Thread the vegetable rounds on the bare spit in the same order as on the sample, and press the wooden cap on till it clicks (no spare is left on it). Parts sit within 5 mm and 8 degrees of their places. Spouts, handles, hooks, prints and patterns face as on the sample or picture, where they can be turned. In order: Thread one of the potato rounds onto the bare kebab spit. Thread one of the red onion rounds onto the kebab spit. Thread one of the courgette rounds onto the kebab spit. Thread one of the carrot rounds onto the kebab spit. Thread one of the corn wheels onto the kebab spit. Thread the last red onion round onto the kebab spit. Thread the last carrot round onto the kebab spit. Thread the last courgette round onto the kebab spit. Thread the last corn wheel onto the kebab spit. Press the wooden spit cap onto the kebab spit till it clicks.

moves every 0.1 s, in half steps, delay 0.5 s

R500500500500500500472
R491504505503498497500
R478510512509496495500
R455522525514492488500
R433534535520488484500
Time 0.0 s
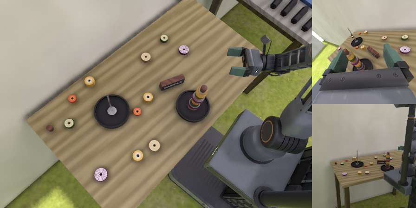C568 R583690369401510508510522597094e625612324

R420540542520486482500
R414544545516488483500
R414546545511490483500
R415546543508492486500
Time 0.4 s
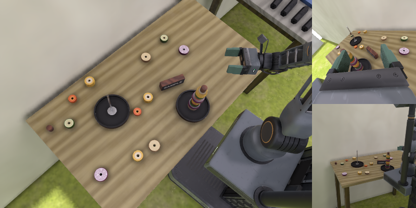C568 R578693372401514505507516598072e623613326

R416546541506494485500
R416548541502498484500
R416550541501500483500
R414550540500500485500
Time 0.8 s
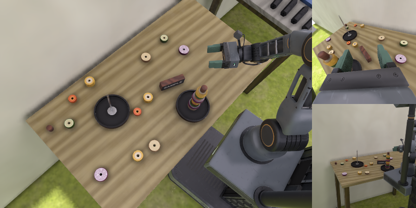C568 R563700380403524499500504600066e616617333

R414550540500502485500
R415552538501506483500
R415552538501508483500
R416552536502508486500
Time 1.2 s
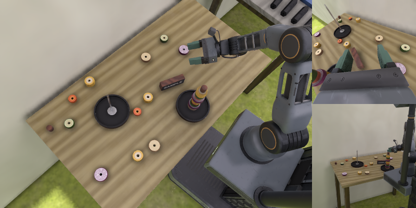C568 R543711390407536496496501600066e604626344

R418552535502510486500
R421550534502510486500
R434540529500510489500
R453528519500508494500
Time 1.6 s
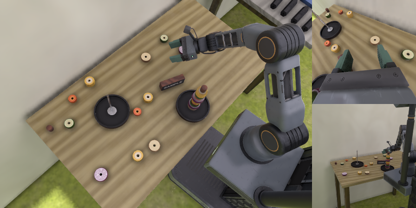C568 R524722398412547498499501600066e592635349

R476514512502506496500
R491506505
hold
hold
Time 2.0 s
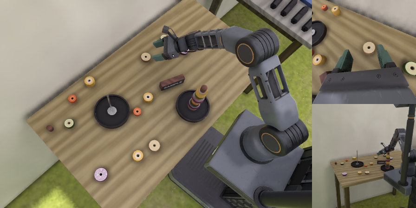C568 R509731404416554503504500600066e584644351

hold
R490522502
R479542504
R474552505
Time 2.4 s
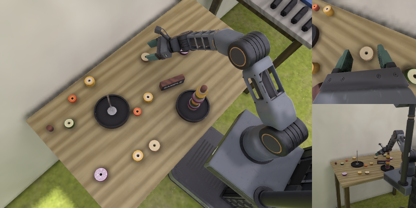C568 R504734406417556506507500600066e580649352

R479544504
R488530502
R494520500
R496508500
hold
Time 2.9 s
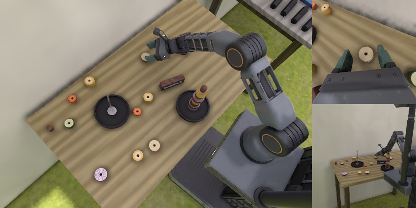C568 R501740407417556506507500600066e577655353

hold
R501500498500500500468
hold
R500500500
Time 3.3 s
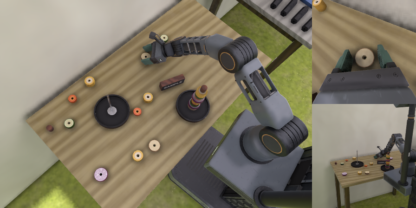C568 R499746407417556506507500600066e576660354

hold
hold
hold
hold
hold
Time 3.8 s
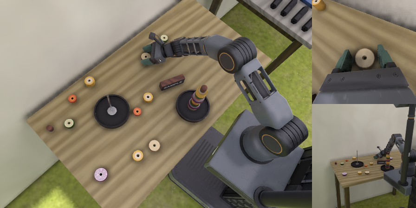C568 R499746407417556506507500600060e576660354

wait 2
R500480500
R497456497
R490430476500496500500
R481416451498492499500
R473416430499488497500
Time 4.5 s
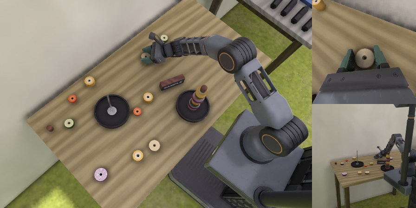C568 R499746407417556506507500600049e576660354

R469428418499486497500
R466436410499484497500
R467438408500484500500
R467442406500486500500
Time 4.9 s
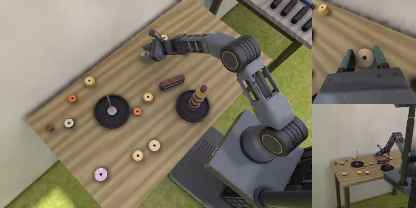C568 R497735404417556505506500600049e576649350

R468444405498486499500
R467446402500486500500
R469446403500486500500
R469446403499486502500
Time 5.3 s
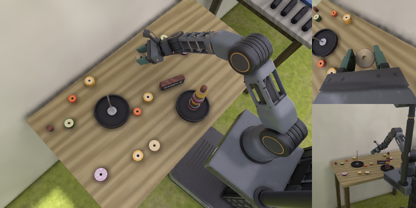C568 R491720386418558496496500600049e576636339

R471446403499488502500
R472450406499488502500
R473454413499488502500
R480466433499492502500
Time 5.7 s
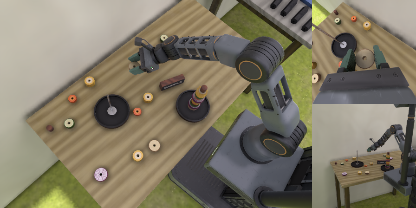C568 R484708366419557488486500599048e576628327

R487476458499494502500
R495488481
hold
hold
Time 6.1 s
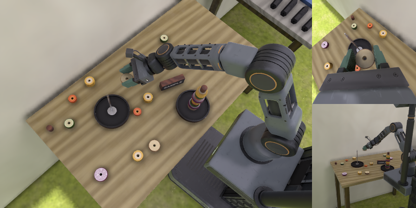C568 R478697345420557481477500597048e578622317

hold
hold
hold
hold
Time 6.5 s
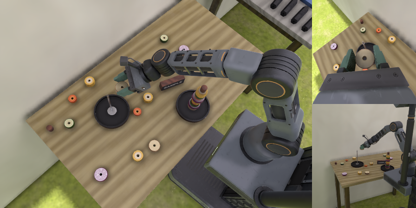C568 R475693337420556478474500596048e579620315

R475500492
R452500485502500501500
R441504480
R447506482
R462510488
R475514492
R491518496
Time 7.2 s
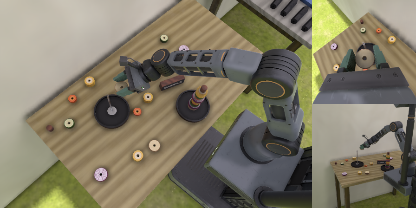C568 R472693336420556478474500596048e576622315

R498522499
R499526502
R499534502
R500550500
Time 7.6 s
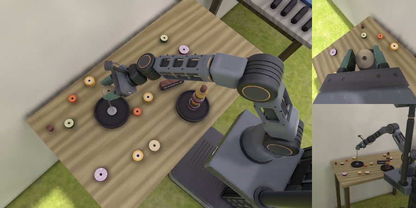C568 R462695333420556478474500596048e570627315

R500580500
R500604500
R500616500
R500624500
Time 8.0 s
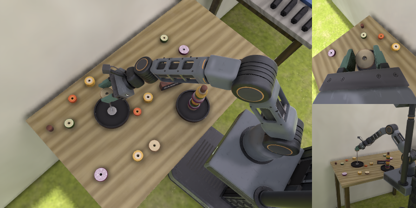C568 R461699333420555478474500596048e568629315

R502624501
R502608501
R502588501
R502564501
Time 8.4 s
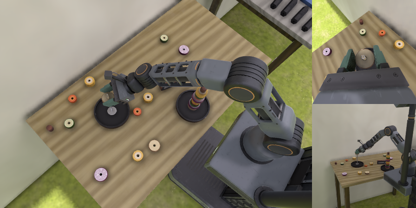C568 R461713333419555478473500596048e562636318

R500546500
R500528500
hold
hold
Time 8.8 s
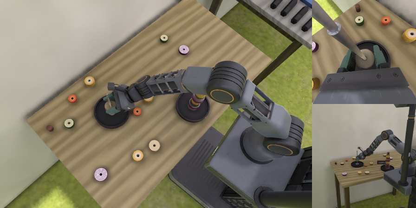C568 R461734333419555478473500596048e555648321

R502516501
R502522501
R502522501
hold
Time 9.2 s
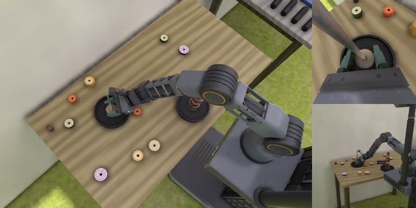C568 R461741333419555478474500596048e553651322

hold
R502508501
R500502500502500496512
R500500500
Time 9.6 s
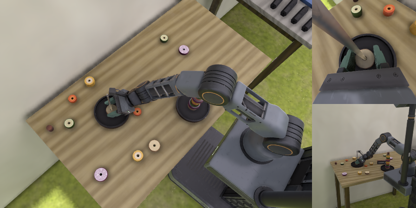C568 R461742333419555478473500596048e553652322

hold
hold
hold
hold
R516488504500500500510
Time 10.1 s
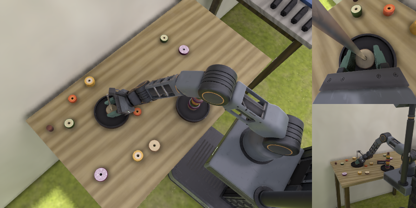C568 R461742333420556478474500596049e553651322

R536476506
R558462502498500499500
R570458488497498497500
R564468455498494495500
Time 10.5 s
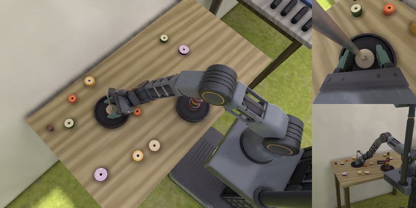C568 R461742333420556478474499596060e553651322

R547480422498488495500
R517492401498484495500
R491498397499482497500
R478502398501482498500
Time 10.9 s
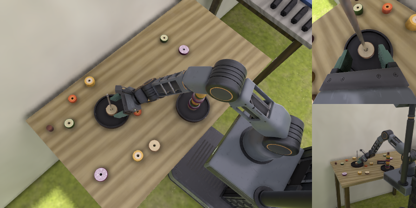C568 R472735333421557478473501596070e559641321

R471502397502482501500
R468502400501484503500
R465502401499484502500
R464502403499486502500
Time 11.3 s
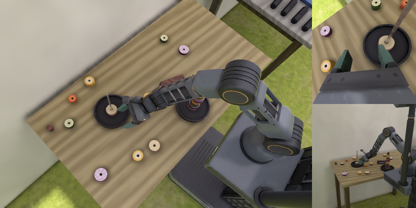C568 R477732314425559470464502593070e561635313

R464502405501486503500
R464502405500488504500
R467502413498488504500
R477500436498492504500
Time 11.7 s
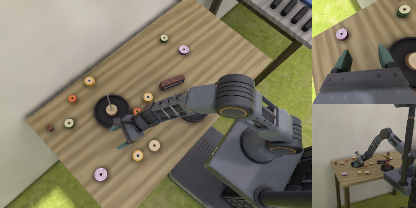C568 R470733293429558461453501588070e557637304

R486500460499496502500
R493500480
hold
hold
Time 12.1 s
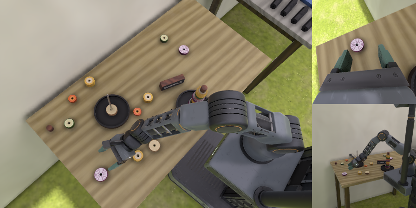C568 R462733273431557455445500584070e553642295

hold
hold
R491522490
R482544482500498500500
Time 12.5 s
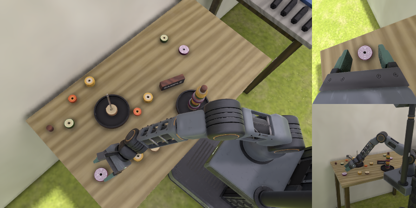C568 R460733267432556453444500583070e552643292

R478554480
R482546486
R490532492
R493518495
R497508497
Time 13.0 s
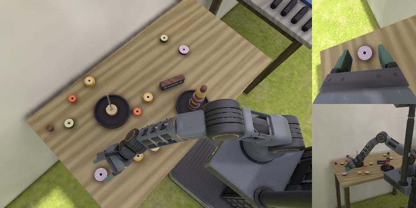C568 R460735267432556453444500583070e551645292

hold
hold
R501498503500500500476
R501500503
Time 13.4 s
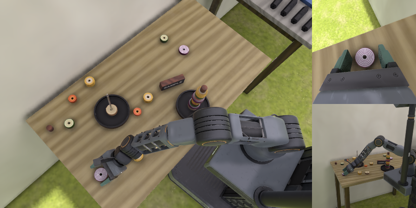C568 R456745263432556453443500582070e546655290

R500500500
hold
hold
hold
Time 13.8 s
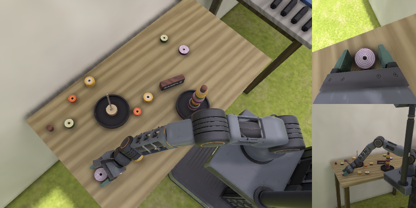C568 R455746263432556453443500582070e546655290

hold
hold
R500482500
R501460503
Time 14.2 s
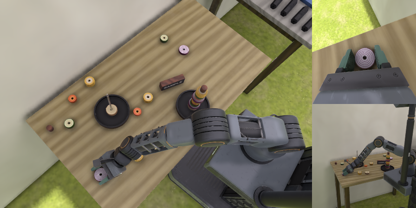C568 R455746263432556453443500582050e546655290

R505434519500502500500
R513424542500506500500
R518424562501508498500
R521432574501510498500
R524438579501510498500
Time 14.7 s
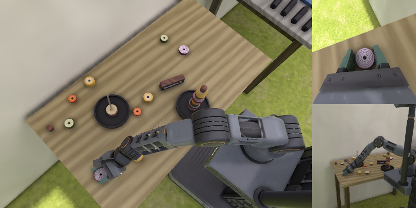C568 R455743263432556453443500582050e547652290

R526442582501510498500
R526446582501512498500
R526448584501514498500
R527450587500514500500
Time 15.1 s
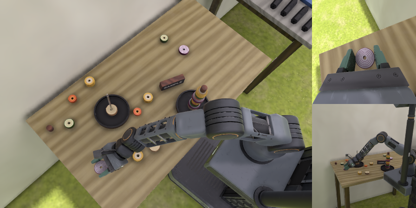C568 R458728272430557456447500585050e555639295

R527452587500514500500
R527452587498516499500
R526452589500518500500
R525454591500518500500
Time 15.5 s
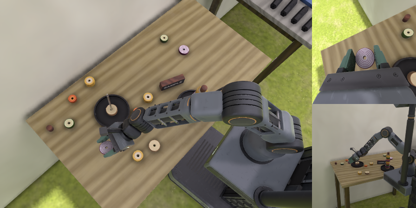C568 R463717288428558461453500588050e561631300

R521456591499518502500
R517458589501518503500
R511462583501516503500
R505472565501514503500
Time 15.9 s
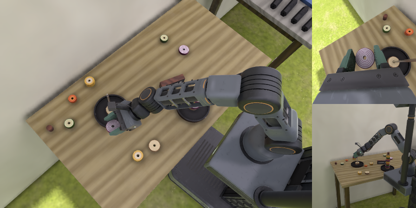C568 R470706309424558470464501593050e572623307

R499482543499510502500
R498490521
hold
hold
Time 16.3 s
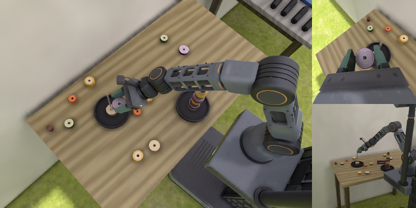C568 R475696328420557481477500597050e579619311

hold
hold
hold
hold
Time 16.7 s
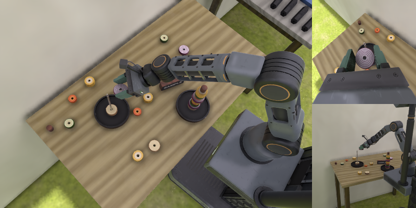C568 R475693336418556485482500598050e579619313

R478500495
R454500490
R444504488
R450506490502500501500
R464508494
R478514495
R490518498
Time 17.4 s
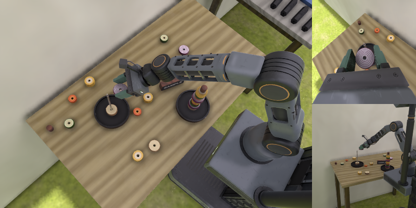C568 R472693335418556485482500598050e577621313

R497522501
R502528501
R502536501
R498542499
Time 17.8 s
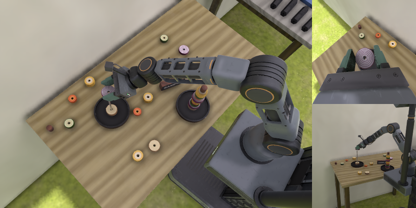C568 R462695333419556485482500598050e571625313

R498536499
R498524499
R498516499
hold
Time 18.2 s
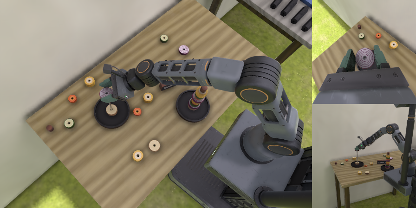C568 R462698333418555485482499598050e570626313

hold
R500530500
R500556500
R500584500
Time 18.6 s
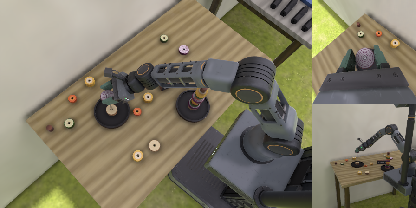C568 R462703333418555485482499598050e567629314

R500600500
R501610498
R501610498
R501596498
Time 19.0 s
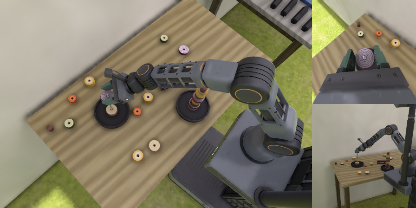C568 R462706333418555485482499598050e566630315

R503578499
R503558499
R501540498
R501524498
